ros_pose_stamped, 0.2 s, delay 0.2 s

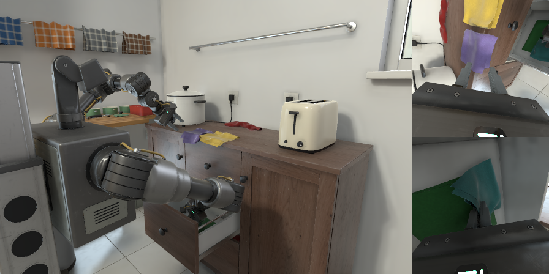R 554 34 388, 6 57 -82, 8 81 57, 3. L 588 124 868, 76 -7 -65, -64 6 -76, 40. Base. Camera -224 -755 1080, 74 64 -23, 65 -76 -1
right_pose: {position: {x: 0.5539, y: 0.0343, z: 0.3880}, orientation: {x: 0.047, y: 0.952, z: 0.300, w: 0.016}}
right_gripper: {position: 0.0035}
left_pose: {position: {x: 0.5881, y: 0.1245, z: 0.8678}, orientation: {x: -0.611, y: 0.670, z: -0.312, w: 0.282}}
left_gripper: {position: 0.0397}
base: {forward: 0.0000, left: 0.0000, turn_left: 0.000}

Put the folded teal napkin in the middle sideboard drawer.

right_pose: {position: {x: 0.5536, y: 0.0287, z: 0.3787}, orientation: {x: 0.047, y: 0.949, z: 0.312, w: 0.018}}
right_gripper: {position: 0.0000}
